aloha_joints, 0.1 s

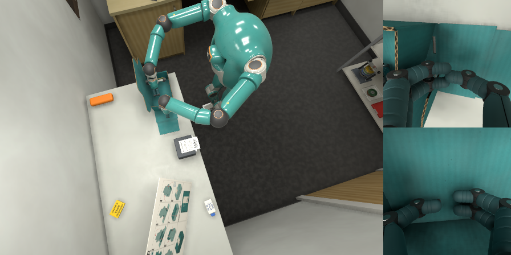R joints 91 33 -78 71 87 -76 -25, 555 -48 -2, 5 7 -100, 14 99 7, 14, tips 0 -16 125, 12 15 127, -12 16 128. L joints 91 53 -80 85 98 -69 -51, 540 131 38, 3 -22 -98, 17 96 -21, 0, tips 0 6 129, 12 -3 130, -12 -3 130. Torso joints 468. Base. Camera 552 620 1145, -10 -27 -96, -92 39 -1
[1.585, 0.925, -1.389, 1.483, 1.719, -1.207, -0.883, 0.00, 0.000, 0.006, 0.129, 0.012, -0.003, 0.130, -0.012, -0.003, 0.130, 1.589, 0.584, -1.366, 1.246, 1.511, -1.327, -0.433, 0.11, 0.000, -0.016, 0.125, 0.012, 0.015, 0.127, -0.012, 0.016, 0.128, 0.468, 0.000, 0.000, 0.000]

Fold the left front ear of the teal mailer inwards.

[1.604, 0.867, -1.391, 1.472, 1.716, -1.232, -0.828, 0.00, 0.000, 0.005, 0.128, 0.012, -0.003, 0.130, -0.012, -0.003, 0.130, 1.580, 0.578, -1.381, 1.238, 1.512, -1.308, -0.437, 0.17, 0.000, -0.020, 0.130, 0.012, 0.019, 0.130, -0.012, 0.019, 0.130, 0.467, 0.000, 0.000, 0.000]
